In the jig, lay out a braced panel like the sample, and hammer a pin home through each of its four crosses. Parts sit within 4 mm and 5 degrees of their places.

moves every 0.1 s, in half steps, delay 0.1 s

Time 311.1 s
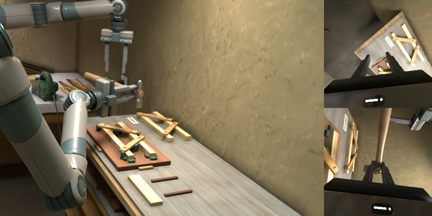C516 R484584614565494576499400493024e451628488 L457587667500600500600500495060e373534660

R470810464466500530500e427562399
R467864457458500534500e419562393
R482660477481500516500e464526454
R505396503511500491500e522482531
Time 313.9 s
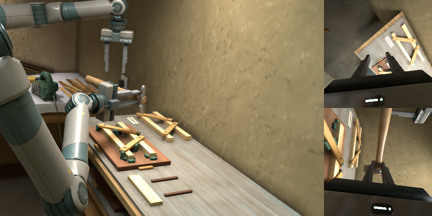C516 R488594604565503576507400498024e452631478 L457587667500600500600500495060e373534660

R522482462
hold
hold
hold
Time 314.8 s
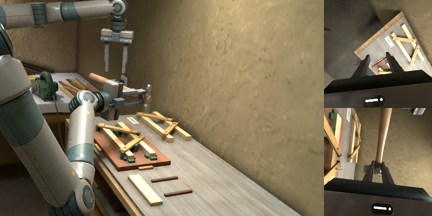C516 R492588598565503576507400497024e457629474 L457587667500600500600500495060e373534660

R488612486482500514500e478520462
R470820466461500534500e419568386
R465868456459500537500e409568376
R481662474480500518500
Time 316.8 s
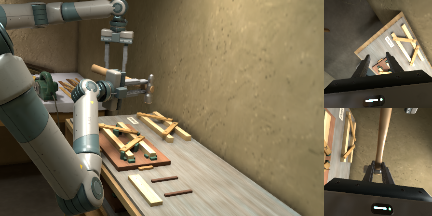C516 R493590598565507576510401501024e459628474 L457587667500600500600500495060e373534660

R504396505511500491500
R525212523531502478500e580440604
R531128532544500465500e600414635
R510324510522500483500e549460559
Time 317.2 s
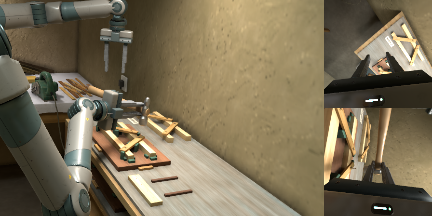C516 R492596598565510576512401503025e457630473 L457587666500600500600500495060e373534660

R486590482491500509500e473524459
R468812462466500530500e418570385
R465866456460500535500
R483662476481500516500
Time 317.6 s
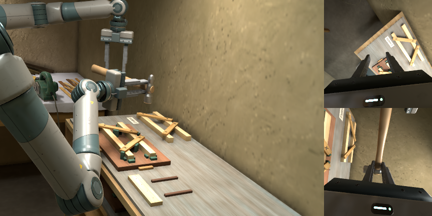C516 R493590598565507576510401501024e459628474 L457587667500600500600500495060e373534661

R505396503511500491500
R524212522531500478500e581440607
R531128532544500465500e602416636
R509324511522500483500e549460562
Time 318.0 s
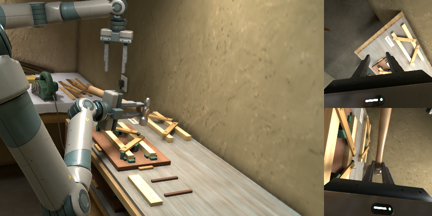C516 R492596597565510576512401503024e457630472 L457587666500600500600500495060e373534660

R486590482491500509500e473522461
R468810462466500530500e416568386
R464866457458500534500e409566379
R482662477481500516500
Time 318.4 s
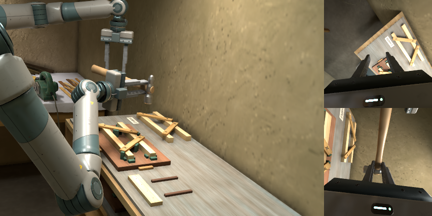C516 R493590598565507576510401501024e459628474 L457587667500600500600500495060e373534660

R505396503511500491500
R525212523531502478500e579440606
R531128532544500465500
R510324510522500483500
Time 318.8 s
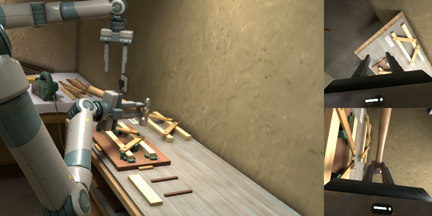C516 R492596597565510576512401504024e457630472 L457587666500600500600500495060e373534660

R486590482491500509500
R468810462466500530500e419568386
R464864457460500535500
R482662477481500516500
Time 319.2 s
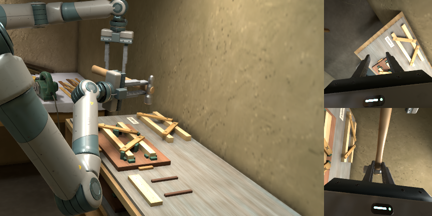C516 R493591598565508576510401501024e458629474 L457587667500600500600500495060e373534661

R505396503511500491500
R524210522531500478500e582440605
R531128532544500465500e600416635
R510324510523500482500e547460561
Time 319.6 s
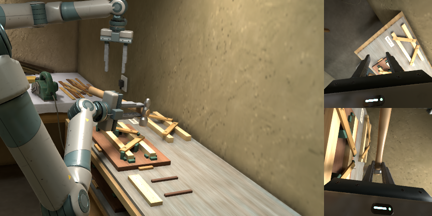C516 R492597598565510576512401504024e457630472 L457587667500600500600500495060e373534660

R486590482491500509500e473522461
R468810462466500530500e418568387
R465864456459500537500e411566380
R482662477481500516500e461528448
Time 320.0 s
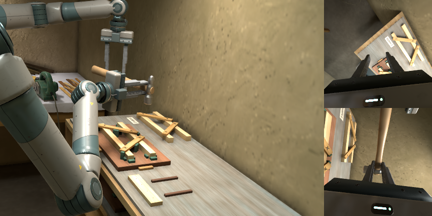C516 R493591598565507576510401501024e458628474 L457587667500600500600500495060e373534660

R502420501507500493500e521486525
R511350508513502492500
R512358511517500490500
R503430502
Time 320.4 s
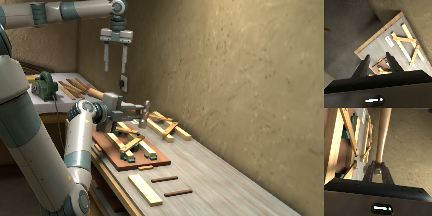C516 R491602597564513575514401506024e456630470 L457587667500600500600500495060e373534660

R498468496
hold
hold
hold
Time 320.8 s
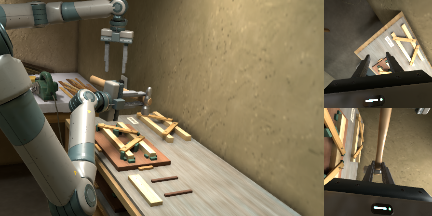C516 R492593597565509576511401502024e458629473 L457587666500600500600500495060e373534660

hold
hold
hold
R511356508520500482500
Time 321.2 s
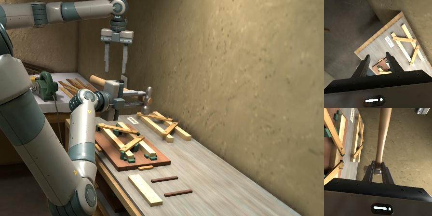C516 R492593598565509576511401502024e458629473 L457587667500600500600500495060e373534660

R520264517535500471500
R510378507522500483500e523478536
R489614485491500509500e465528453
R471820465465500529500e416566384
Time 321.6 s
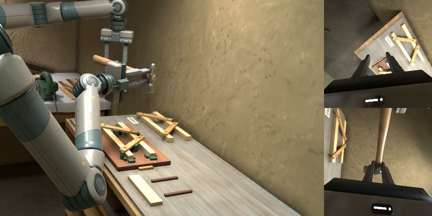C516 R494570600565494576502400491024e463624481 L457587667500600500600500495060e373534660

R464868457457500536500e410564382
R481662474481500516500e461526448
R503396502511500491500e526482533
R525212523531502478500e580444604
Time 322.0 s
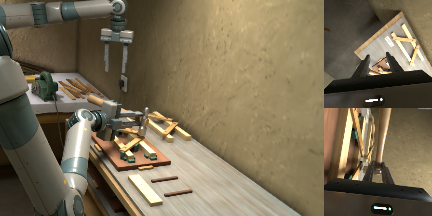C516 R490612596564512576512401505025e451633465 L457586666500600500600500495060e373534660

R531128532546500467500e597422636
R512326511522500483500e545464561
R486590482491500509500e471522462
R468810462466500530500e417564389
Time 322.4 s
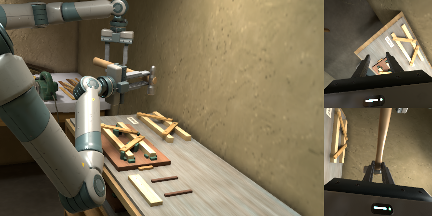C516 R494572600565494576502400491024e463625480 L457587667500600500600500495060e373534660

R464866457460500535500e409562383
R483662476481500516500
R505398503511500491500
R524212522531502478500e580444604
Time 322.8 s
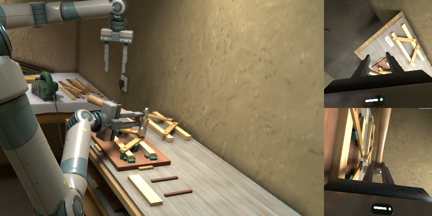C516 R490613596564511576512401505025e451633465 L457586666500600500600500495060e373534660

R531128532544500465500
R510324510522500483500
R486590482491500509500
R468810462466500530500e417564389
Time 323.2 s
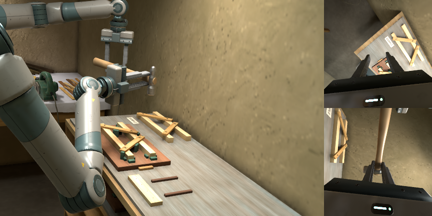C516 R494572600565494576501400491024e463625480 L457587667500600500600500495060e373534660

R464866457459500537500
R483662476481500516500
R505396503511500491500e527482531
R525212523531502478500e582444602
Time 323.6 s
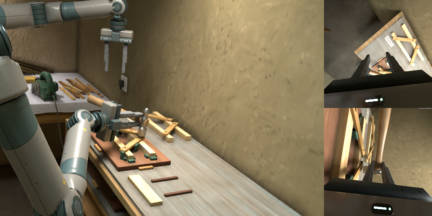C516 R490613596564512576512401505025e451633465 L457586666500600500600500495060e373534660

R531128532544500465500e601422634
R510324510522500483500e546464560
R486590482491500509500e472522460
R468810462466500530500e417564389
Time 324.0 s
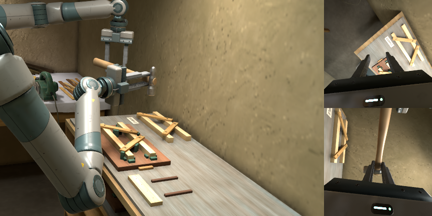C516 R494572600565494576502400491024e463625480 L457587667500600500600500495060e373534660

R464866457458500534500e409562383
R482662477481500516500e460526449
R505396503511500491500e526482533
R524212522531502478500e578446600
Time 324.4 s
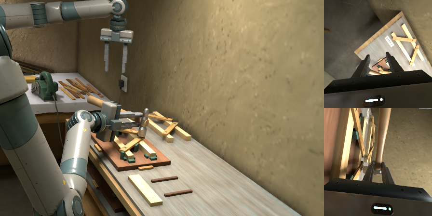C516 R490613596564512576512401505025e451633465 L457586666500600500600500495060e373534660

R531128532544500465500
R510324510523500482500
R486590482491500509500e473522461
R468810462466500530500e419562390
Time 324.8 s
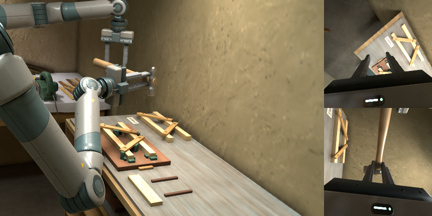C516 R494573600565494576501400491024e462625480 L457587667500600500600500495060e373534660

R465864456459500537500
R482662477481500516500
R505396503511500491500
R525212523531502478500e582446602
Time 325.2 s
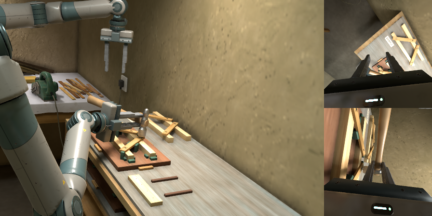C516 R490613596564512576512401505025e450633465 L457586666500600500600500495060e373534660

R531128532544500465500
R510324510523500482500
R486590482491500509500
R468810462466500530500e420562389
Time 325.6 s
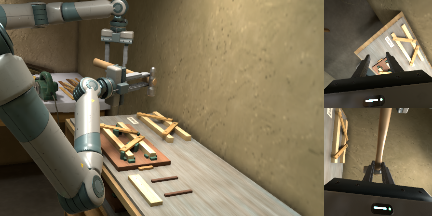C516 R494573600565494576502400491024e462625480 L457587667500600500600500495060e373534660

R464864457457500536500
R483662476481500516500
R505396503511500491500
R527212521531500478500e580446599
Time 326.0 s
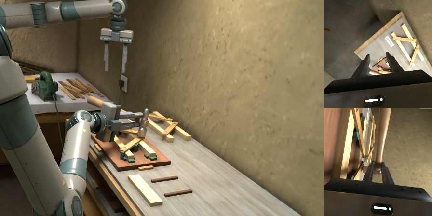C516 R490613596564512576512401505025e450634465 L457586666500600500600500495060e373534660

R531128532544500465500e601422631
R510324510523500482500e549462559
R486590482493500507500e473520461
R468810462466500530500e419562390
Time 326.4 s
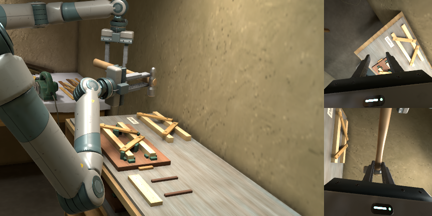C516 R494573600565494576501400491024e462625480 L457587667500600500600500495060e373534660

R464864457457500536500
R482662477480500518500
R502420501507500493500
R511352508514502490500
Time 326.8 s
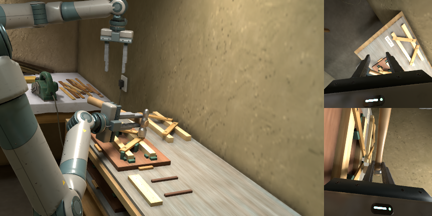C516 R490614596564512576512401505025e450633465 L457586666500600500600500495060e373534660

R511358508517500490500e537478544
Re520486520
hold
R498484496
